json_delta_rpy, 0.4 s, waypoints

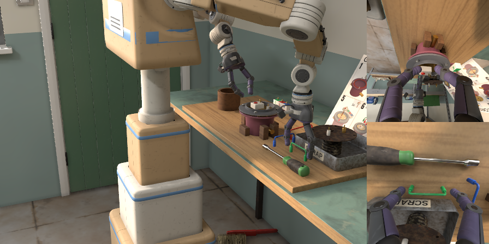R 346 -351 46, 0 0 -100, -1 100 0, 97, tips 0 -57 146, 0 56 147. L 324 -50 149, 16 -55 -82, 96 28 0, 26, tips 0 22 146, 0 -21 147. Base. Camera -442 -1405 591, 34 88 -34, 93 -37 -1

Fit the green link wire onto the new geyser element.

{"right": {"position": {"x": 0.2, "y": -0.2, "z": -9.2}, "rotation": {"roll": 0.0, "pitch": 0.0, "yaw": 0.1}, "thumb": {"thumb_x": 0.0, "thumb_y": 0.1, "thumb_z": -0.3}, "index": {"index_x": 0.0, "index_y": 0.4, "index_z": -0.1}}, "left": {"position": {"x": -0.7, "y": -0.9, "z": -6.1}, "grip": 0.11, "thumb": {"thumb_x": 0.0, "thumb_y": -6.4, "thumb_z": 0.0}, "index": {"index_x": 0.0, "index_y": 7.7, "index_z": 0.0}}}
